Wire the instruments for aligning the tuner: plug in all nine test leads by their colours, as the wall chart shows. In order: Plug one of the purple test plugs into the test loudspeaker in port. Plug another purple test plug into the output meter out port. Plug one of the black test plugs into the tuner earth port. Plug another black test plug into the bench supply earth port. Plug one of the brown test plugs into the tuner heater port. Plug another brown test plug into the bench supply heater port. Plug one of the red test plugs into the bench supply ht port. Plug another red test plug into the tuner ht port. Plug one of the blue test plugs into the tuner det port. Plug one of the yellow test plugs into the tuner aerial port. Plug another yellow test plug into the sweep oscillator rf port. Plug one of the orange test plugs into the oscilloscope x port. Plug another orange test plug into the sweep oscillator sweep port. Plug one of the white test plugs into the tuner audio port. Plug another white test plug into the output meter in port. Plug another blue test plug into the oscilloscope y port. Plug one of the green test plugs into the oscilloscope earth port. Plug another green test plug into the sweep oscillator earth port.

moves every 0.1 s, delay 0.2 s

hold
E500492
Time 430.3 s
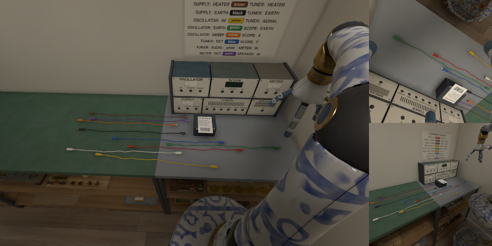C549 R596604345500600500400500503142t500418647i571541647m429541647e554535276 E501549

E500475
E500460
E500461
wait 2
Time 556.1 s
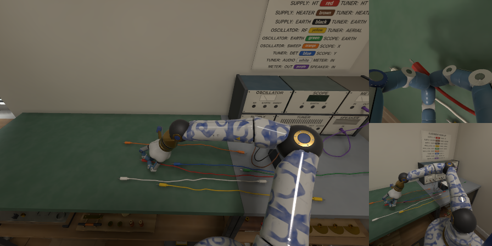C539 R461644361446583517579556476002t500491630i508502633m491502633e570576324 E501539

R438499507502507501500t500506496i484493487m516494488
R438499508501507501500t500507496i483493486m517494487
R437499508501507501500i482492485m517493486
R441497509502509501500t500508495i481492485m518493485
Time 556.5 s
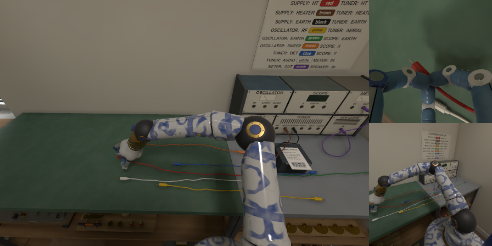C539 R434644365448582522576557469001t500491630i508502633m491502633e543576329 E501539

R462490515503515501500i481491484m519493485
R488481522503521502500t500509494i480491483m520492484
R518474526503525502500i479491482m520492483
R539471527503526502500t500510493i478490481m521491482e514473484
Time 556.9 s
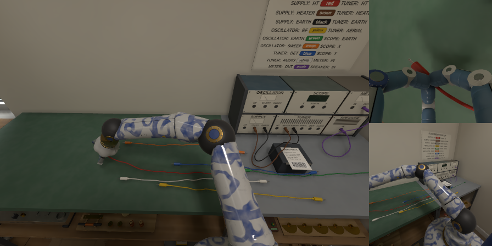C539 R417640371453581534568558455001t500491630i508502634m491502634e524576326 E501539

R548470527502525502500t500511493i478490480m522491481
R550472526501525501500t500512492i477490479m522491480
R552476523502523500500t500512491i476489478m523490478
R556480519502521500500t500513491i476489477
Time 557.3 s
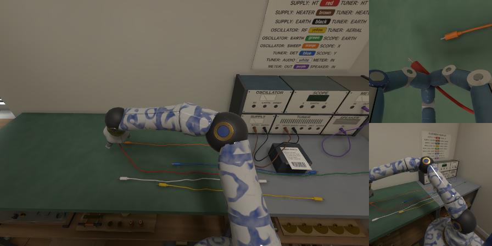C539 R436627383467579552545562435000t500492631i507502634m491501634e531564319 E501539

R560485514501517500500
R561490509500513500500m524490477
R563495505500510500500t500513490
R564499502500507499500i475488476
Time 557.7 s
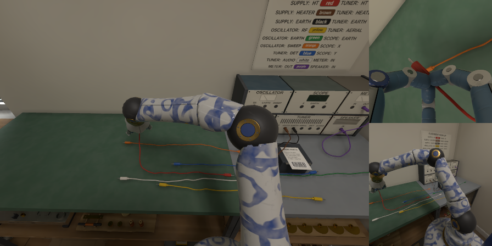C539 R461620390480577560526564428000t500492631i507502634m491502634e542555310 E501539

R564500501500506499500
R563500500499506500500e528487474
R564501500499507500500e526489474
R564501501500507500500e522491473
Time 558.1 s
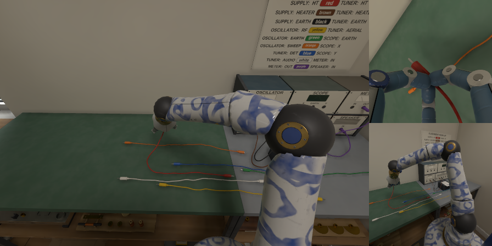C539 R489619390486577563519564426000t500492631i507502634m491502634e555547297 E501539

R563500500500506499500
R562500500500506499500
R562500500500506500500t500511492i477489479m522490480
R562501501500506500500i478489480m522491481
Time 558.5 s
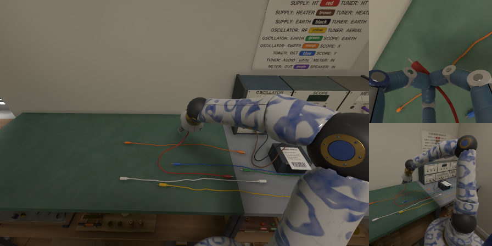C539 R517619390492576564511565425000t500492631i507502635m491502634e563544286 E501539

R563501501500507500500t500509494i480491484m519492484
R563502501500506500500
R562505502500505500500t500510493i479490482m520492483
R561508503500505500500t500509494i480491483m519492484
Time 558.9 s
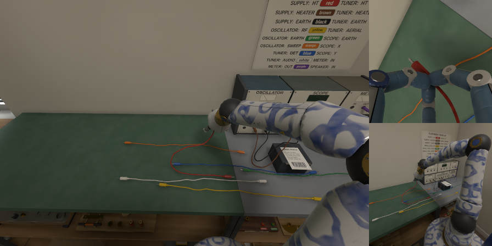C539 R544620390497576565504565424000t500492631i507502635m491502635e573544278 E501539

R561512504500504500500
R559515505500503500500
R552522509500503500500
R541528513t500510493i479490482m520492482
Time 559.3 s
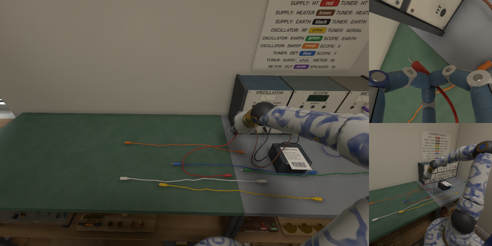C539 R571625392500576565499565424000t500492631i507502635m491502635e586551276 E501539

R525533517t500511491i477489479m522491480
R511536518t500513490i476488476m524490477
R502532516i475488475m524489476
R500525513
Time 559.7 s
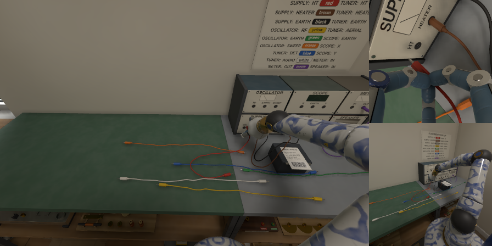C539 R583639399500576565498565424000t500492631i507502635m492502635e594559284 E501539

R500514507
hold
Rt500512491i477489478m523490479
Rt500509493i480491483m519492483
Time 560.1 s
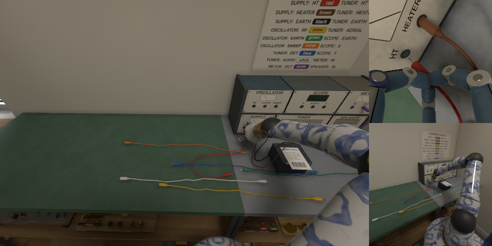C539 R584646402501576565498565424000t500492631i507502635m491502635e594561290 E501539

hold
hold
R499499501
hold
hold
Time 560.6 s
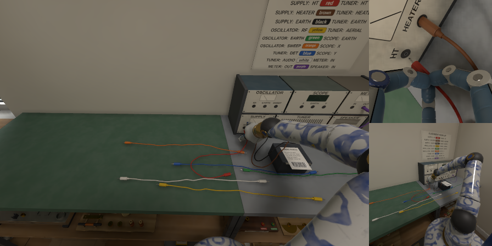C539 R583646402501576565498565424000t500492631i507502635m491502635e593561290 E501539

R500499500
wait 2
R501498501498502500500
R502497501497503500500
R502498502
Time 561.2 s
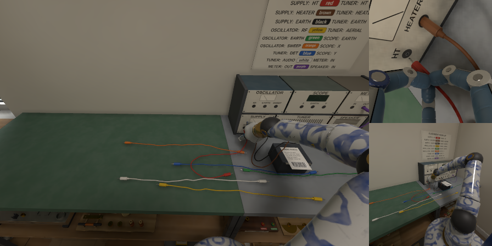C539 R583646402502577564497564423000t500492631i507502635m491502635e593561290 E501539

R501499502
R500500503
R500500505
R501500507
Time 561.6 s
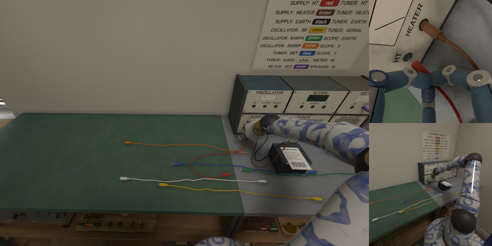C539 R584645403503578563496563422000t500492631i507502635m491502635e593562291 E501539

R500500507
R500499509t500510493i479490482m520491483
R500499510t500511491i477489479m522490480
R500499511t500512491i476488477m524489478
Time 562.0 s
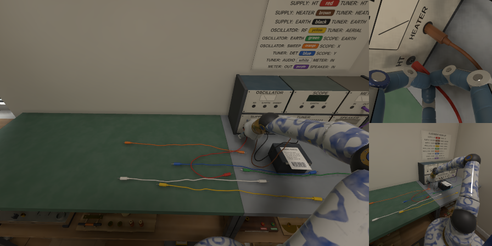C539 R584645406503578562496562422000t500492631i507502635m491502635e594564294 E501539

R501500512t500513489i475487475m525488476
R501501510
R500500507t500512490
R500500504t500512490
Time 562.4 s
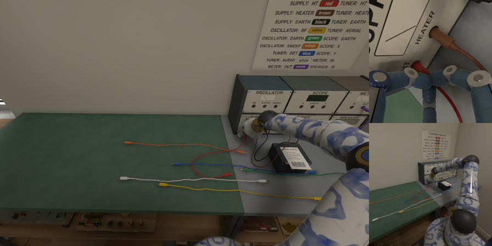C539 R584645408503578562496562422000t500493631i507503635m491503635e594565296 E501539

R500501501
R500501500
hold
hold
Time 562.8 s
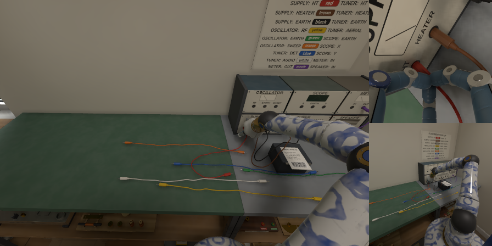C539 R584645407503578563496563422000t500493631i507503635m492503635e594564294 E501539

Rt500511491i477488478m522489479
R500500501t500503496i488495488m512495488
Rt500493501i502503496m499503496
Rt500490502i507506498m494506498
Ri508507499m493507499
Rt500492502i507505500
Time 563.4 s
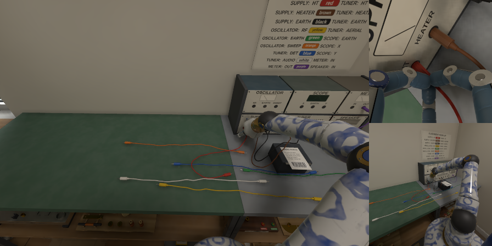C539 R584645408503578563496563422006t500489631i509505632m490504632e594564294 E501539

Rt500498500i503502500m497502500
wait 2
Rm501500500
R500494497
R500483492499502500500
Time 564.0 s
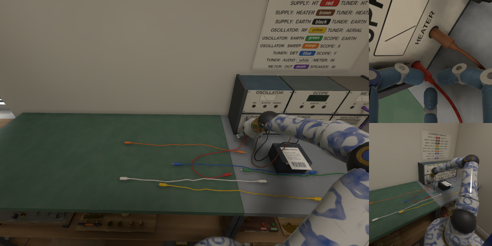C539 R584645408503578563496563422019t500483632i515509632m485509632e594564294 E501539

R499468488499508500500
R498454488499515501500
R494452486499521501500
R489459480498524501500
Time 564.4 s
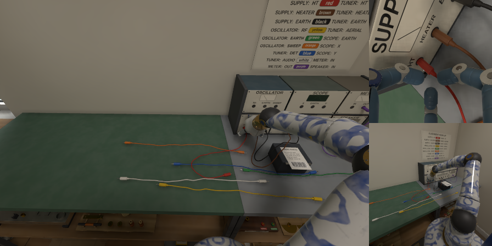C539 R584635404508578562490562422019t500483632i515509632m486509632e588556289 E501539

R479476472498524501500e458474487
R470496464498523501500
R466511460498523501500
R464518459498522500500
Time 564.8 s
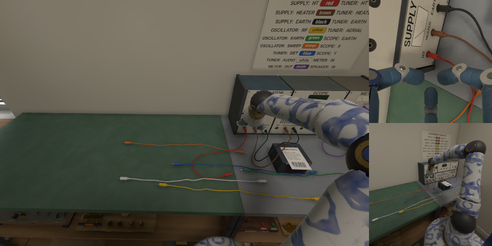C539 R578621394526580555463561430019t500483632i515509632m486509632e569544282 E501539

R464521458498520501500
R464522458498520501500
R464523458497520501500
R463523460497520501500
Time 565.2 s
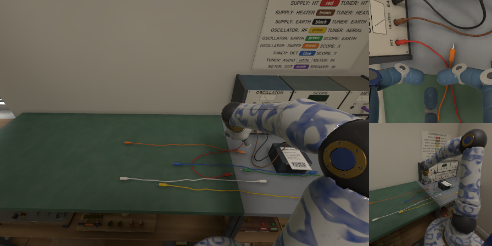C539 R563629375541581543442559444019t500483632i515509632m486509632e555540279 E501539

R466526463498520501500
R472532468498520501500
R480533477498518501500e505515537
R489530488498514501500
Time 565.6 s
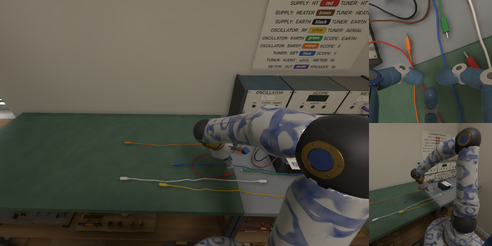C539 R549640358551582528428558462019t500483632i515509632m486509632e552542287 E501539

R496521496498508501500
R499509499499503501500
hold
hold
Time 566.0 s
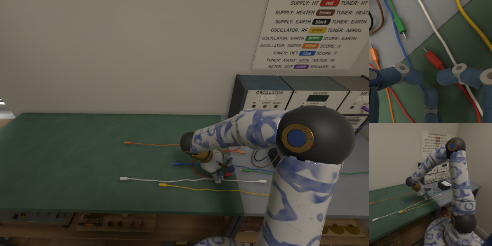C539 R545651353554582517422557474019t500483632i515509632m486509632e554547297 E501539

hold
R501500500498498503500
R503499500496495506500
R505499500495493509500
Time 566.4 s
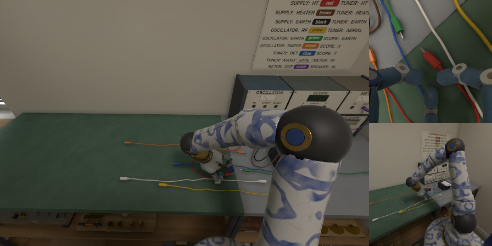C539 R545651353553583517421556473019t500483632i515509632m486509632e554546296 E501539

R505499500494491511500
R505499500493490511500
R505499500493490512500
R506499501493490512500
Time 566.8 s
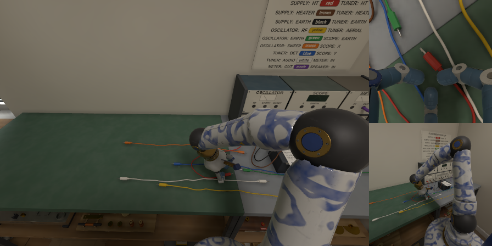C539 R546650353539591515418542460019t500483632i515509632m486509632e559544290 E501539

R506499500493490512500
R506500500493490512500e527507497
R506500500493490512500
R506499501493491512500
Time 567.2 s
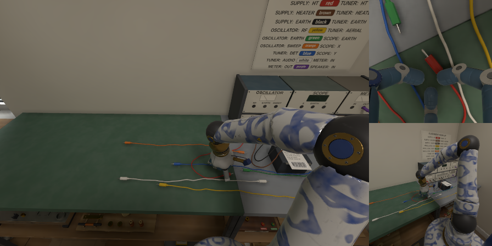C539 R548650353521597509420522444019t500483632i515509632m486509632e568545287 E501539

R505499501494491511500
R504500501495493508500
R503501500496495505500
R500500500498498503500
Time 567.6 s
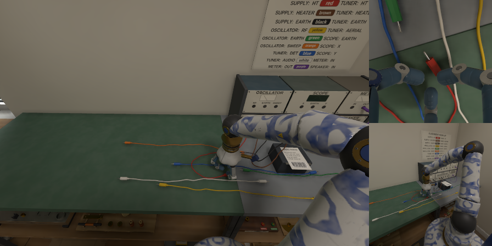C539 R549650353503600502427503432019t500483632i515509632m486509632e579550287 E501539

hold
R500500500500500500500
hold
R501501500t500497500i503501500m497501500
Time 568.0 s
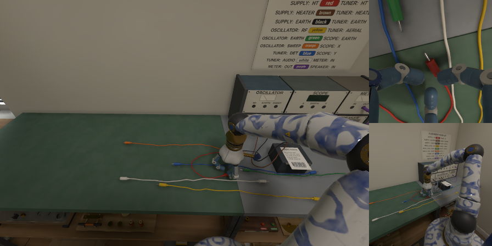C539 R550650353499600499429499430019t500483632i515509632m486509632e581551288 E501539

R501505499500501500500t500494500i505503500m494503500
R500510498
R500512499500501499500
R500511500
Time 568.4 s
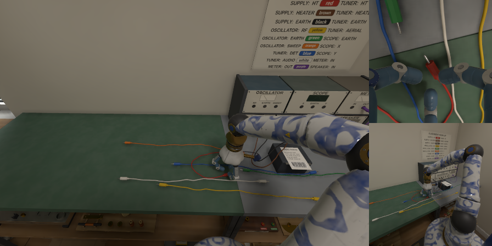C539 R550653353499600499428499431028t500478632i519511632m481511632e581552288 E501539

R500510500
R500509500
hold
R500501500
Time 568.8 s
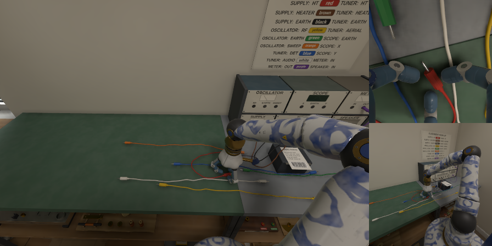C539 R550657353500600499428499431031t500477632i520512632m480512632e582553291 E501539

hold
Rt500505500i496498500m504498500
hold
Rt500505500m504498500
Rt500503500i496498500m504497500
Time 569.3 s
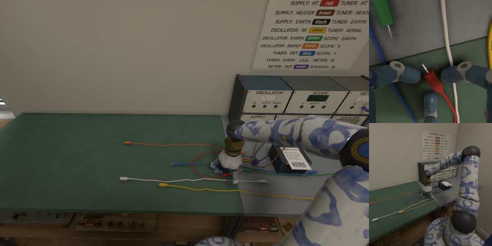C539 R550657353500600499428499431026t500480632i519511632m482511632e582553291 E501539

Rt500503500i496498500m504497500
Rt500503500i496498500
Rt500503500i496497500m504498500
Rt500504500i500499500m500500501
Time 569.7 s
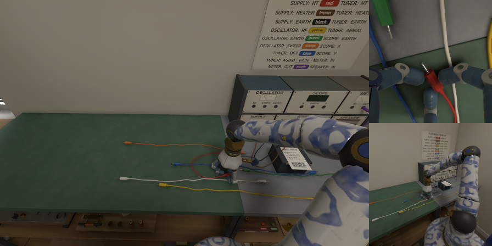C539 R550657353500600499428499431018t500484632i516510633m486508632e581553291 E501539

Rt500500499i499499499m501500499
Rt500502498i495497497m504498497
Rt500504497i492495495m507496495
Ri492495496m507496496
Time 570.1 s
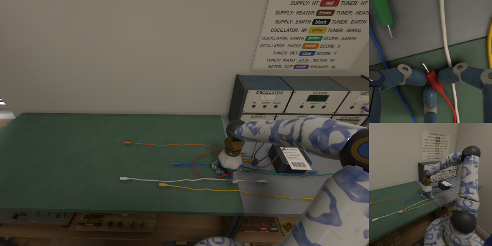C539 R550657353500600499428499431016t500485632i516509633m487507632e582553291 E501539

hold
hold
R500496503500499500500m504500499
R500492507500497500500
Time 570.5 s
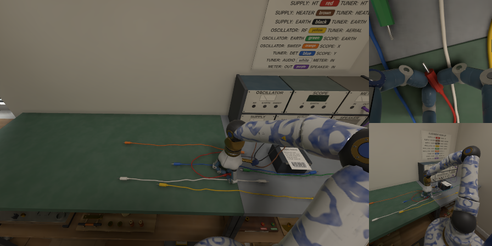C539 R550658353500600499428499431011t500488631i515509632m490503630e582553291 E501539

R500494511500492500500
R499498514500488500500
R499500516500485500500
R499500517500483500500
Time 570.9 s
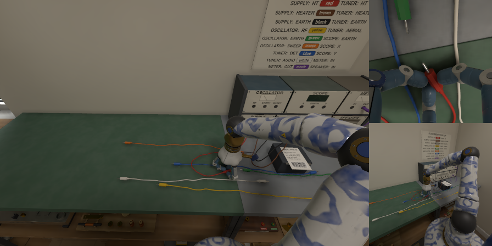C539 R550655357500600499436499424011t500488631i515509633m490503630e583555294 E501539

R500500518501483500500
R500500518501483500500
R499500518500483500500
R499500518500483500500
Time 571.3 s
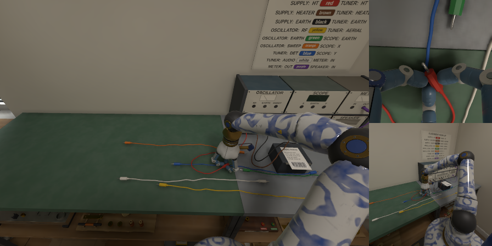C539 R550655365500600499457499410011t500488631i515509633m490503630e585561300 E501539

R500500516501484500500
R500500514501486500500
R499503510500490500500
R499506506500494500500t500502499i494497497m503500498
